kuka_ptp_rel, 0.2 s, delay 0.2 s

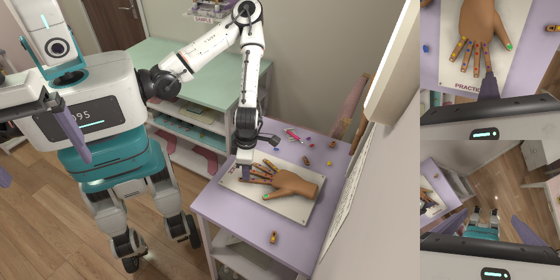R joints 151 9 -114 75 -30 98 -122, 371 -27 422, 0 0 -100, 0 -100 0, 128. L joints 7 117 -37 132 93 -51 90, 261 422 40, 0 1 -100, 86 -51 0, 0. Torso joints 378. Base. Camera 751 184 739, -70 18 -69, 32 94 -9

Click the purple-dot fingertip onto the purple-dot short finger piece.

R: PTP_REL {A1 -0.14, A2 -0.33, A3 -0.01, A4 -0.29, A5 -0.01, A6 0.02, A7 0.00}
L: PTP_REL {A1 3.80, A2 2.92, A3 -5.06, A4 -1.16, A5 3.17, A6 1.72, A7 -10.91}
L: GRIP(28.0)
